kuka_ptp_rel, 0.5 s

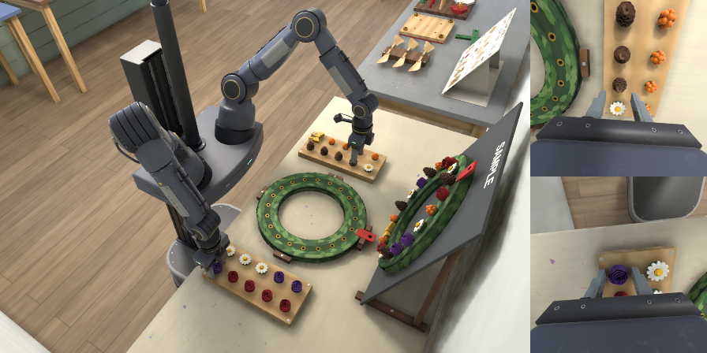R joints 22 25 -7 126 -37 24 4, 322 -347 43, 0 0 -100, 0 100 0, 47. L joints 4 41 -5 91 -23 48 7, 510 273 82, 0 0 -100, 1 100 0, 45. Torso joints 532. Base. Camera 825 -769 1105, -39 56 -73, 85 53 -5

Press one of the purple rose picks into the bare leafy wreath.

R: PTP_REL {A1 -0.04, A2 -0.01, A3 -0.03, A4 -0.09, A5 0.25, A6 0.16, A7 0.28}
R: GRIP(20.6)
